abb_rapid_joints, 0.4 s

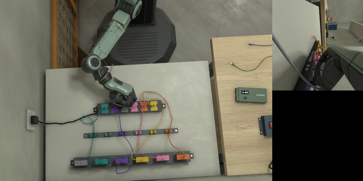R joints 32 8 98 61 -84 -128, 618 -97 893, 77 2 -63, 6 99 11, 2, tips 21 40 129, 24 68 132, 8 54 76, -14 51 68. Torso joints 667. Base. Camera 819 -61 2269, -20 2 -98, 6 100 0
MoveAbsJ [31.7,7.7,98.1,60.6,-84.1,-127.6], vmax, fine, tool0;
g_MoveTo 1.6;
Set_thumb [21.4,40.1,129.5];
Set_index [24.3,67.7,132.2];
Set_middle [8.4,53.7,76.0];
Set_ring [-13.6,51.4,67.6];
Set_torso [667.4];
Set_base [0.0,0.0,0.0];

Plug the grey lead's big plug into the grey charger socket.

MoveAbsJ [29.8,6.8,101.0,55.1,-83.4,-128.0], vmax, fine, tool0;
g_MoveTo 0.0;
Set_thumb [22.7,50.9,124.6];
Set_index [26.3,56.5,126.0];
Set_middle [8.3,53.7,75.9];
Set_ring [-13.5,50.5,67.8];
Set_base [-0.1,0.0,0.0];
